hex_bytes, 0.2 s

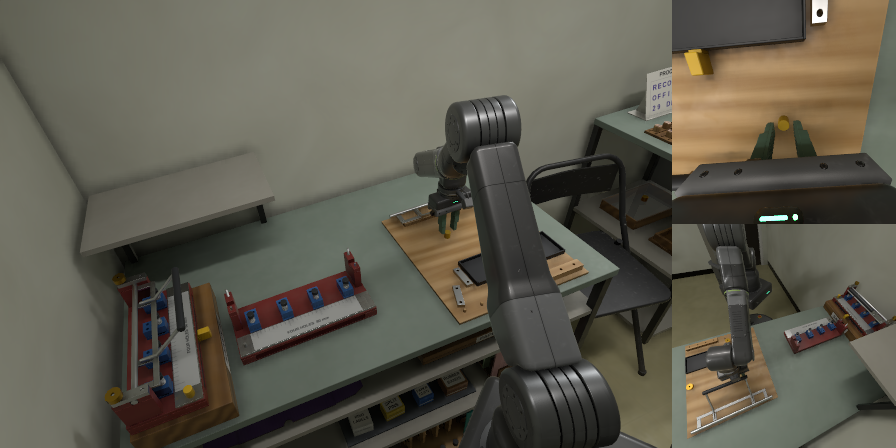R 239 806 934, 0 100 0, -93 0 -36, 26. Base. Camera 851, -6 63 77, 99 10 0

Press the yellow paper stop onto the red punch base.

7FB7FF896800800800C2C800800800
